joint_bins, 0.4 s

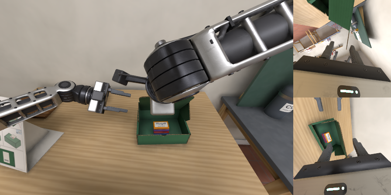R joints 125 22 -103 131 71 -84 22, 400 -44 313, 71 0 -70, 70 -1 71, 64. L joints 66 52 -75 96 148 -50 59, 449 62 242, -4 -97 -26, 76 -20 62, 50. Torso joints 418. Base. Camera 126 -3 523, 78 -3 -62, -4 -100 0

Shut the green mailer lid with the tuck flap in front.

128 128 128 127 128 128 126 149 78 107 178 109 143 121 132 116 128 128 128 128
